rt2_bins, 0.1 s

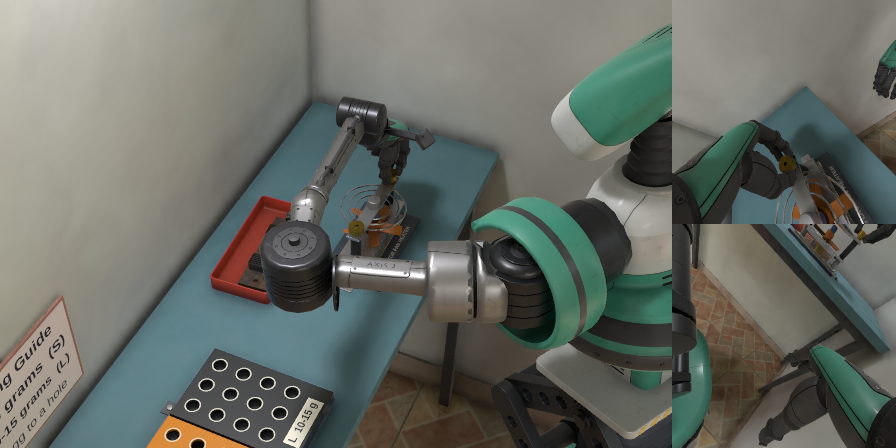R 262 -200 693, 0 0 -100, 70 71 0, 96, tips 15 -12 123, 21 106 124, 4 106 125, -12 107 122, -28 104 102. L 506 83 917, 0 1 -100, -51 86 1, 18, tips 16 -31 124, 24 -63 125, 6 -65 124, -10 -41 58, -22 -41 53. Base. Camera -554 938 2123, 59 -41 -70, -57 -82 0

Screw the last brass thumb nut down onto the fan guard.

0 128 128 128 128 128 128 0 128 128 128 128 128 128 128 128 128 128 128 128 128 128 128 128 128 128 128 128 90 247 128 128 128 128 128 128 128 128 128 128 128 128 128 128 128 128 128 128
